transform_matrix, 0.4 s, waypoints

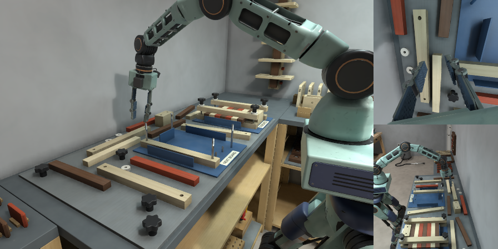R 706 -115 126, 17 0 -99, -97 -16 -17, 44. Base. Camera 143 646 401, 40 -86 -32, -91 -42 0
matrix: 0.161 -0.972 0.170 0.706 -0.987 -0.163 0.000 -0.115 0.028 -0.167 -0.986 0.126; gripper: 0.044
base: 0.000 0.000 0.000

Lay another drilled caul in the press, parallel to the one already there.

matrix: -0.109 -0.973 0.201 0.751 -0.994 0.106 -0.025 -0.130 0.003 -0.203 -0.979 0.089
